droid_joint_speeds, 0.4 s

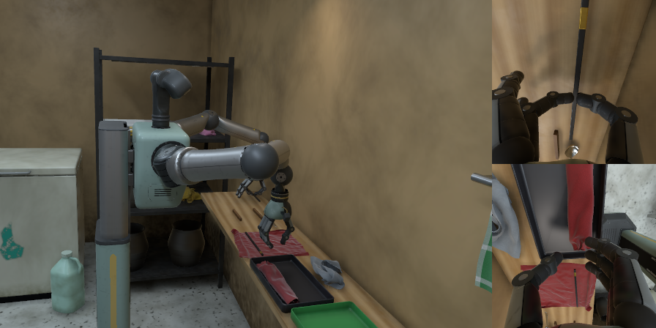R joints 118 60 -112 128 -84 12 -25, 414 -291 117, 0 0 -100, -100 -2 0, 34, tips 0 -27 145, 23 25 147, 0 25 147, -23 25 147. L joints 107 44 -131 66 -72 24 -72, 586 459 32, -8 0 -100, 100 -3 -8, 2, tips 0 12 128, 23 -82 143, 0 -7 130, -23 -83 143. Torso joints 711. Base. Camera -113 -1521 691, 30 93 -23, 95 -30 6

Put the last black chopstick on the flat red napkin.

[0.00, 0.00, 0.00, 0.00, 0.00, 0.00, 0.00, 0.73, 0.000, 0.000, 0.000, 0.000, 0.000, 0.000, 0.000, 0.000, 0.000, 0.000, 0.000, 0.000, 0.10, 0.03, 0.10, 0.27, -0.10, -0.08, 0.20, 1.00, 0.000, 0.000, 0.000, 0.000, 0.000, 0.000, 0.000, 0.000, 0.000, 0.000, 0.000, 0.000, 0.000, 0.000, 0.000, 0.000]
